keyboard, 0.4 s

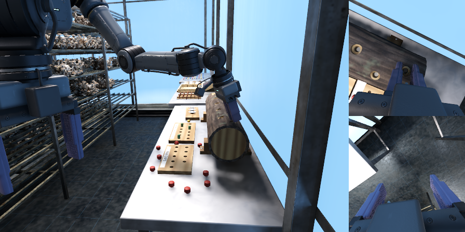R -193 149 292, 0 100 0, -50 0 -87, 94. L 195 218 731, 35 94 5, 15 0 -99, 21. Base. Camera 381, -1 28 96, 100 4 0

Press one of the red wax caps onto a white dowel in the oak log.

L> a4 r18 s5 e1 z13
